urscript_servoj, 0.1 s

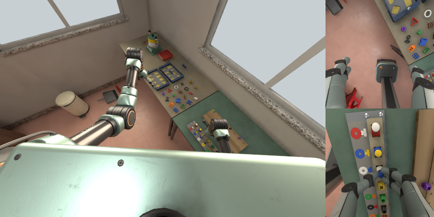R joints -15 10 100 8 -83 60, 336 -301 52, 3 -4 -100, 53 -84 5, 5, tips 0 -12 146, 12 10 147, -12 10 148. L joints 38 -9 70 -8 -108 93, 598 165 261, 0 0 -100, 0 -100 0, 126, tips 0 75 145, 12 -74 147, -12 -74 147. Torso joints 890. Base. Camera 118 3 853, 47 2 -88, 5 -100 0
servoj([-0.2649, 0.1812, 1.7400, 0.1344, -1.4426, 1.0415]) # right
rq_move(244) # right
set_thumb([0.000, -0.012, 0.146]) # right
set_index([0.012, 0.010, 0.147]) # right
set_middle([-0.012, 0.010, 0.148]) # right
servoj([0.6600, -0.1591, 1.2206, -0.1321, -1.8843, 1.6280]) # left
rq_move(0) # left
set_thumb([0.000, 0.075, 0.145]) # left
set_index([0.012, -0.074, 0.147]) # left
set_middle([-0.012, -0.074, 0.147]) # left
set_torso([0.890])
set_base([0.000, 0.000, 0.0000])

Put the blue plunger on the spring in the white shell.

rq_move(233) # right
set_thumb([0.000, -0.015, 0.146]) # right
set_index([0.012, 0.014, 0.147]) # right
set_middle([-0.012, 0.014, 0.148]) # right
set_base([0.000, 0.000, -0.0001])
